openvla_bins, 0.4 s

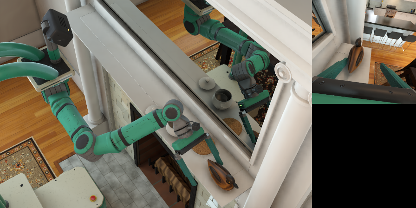R 194 262 1555, 48 87 13, -78 49 -39, 128. Camera 1421, 0 -62 -78

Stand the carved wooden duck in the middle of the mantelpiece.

168 142 127 126 132 130 255
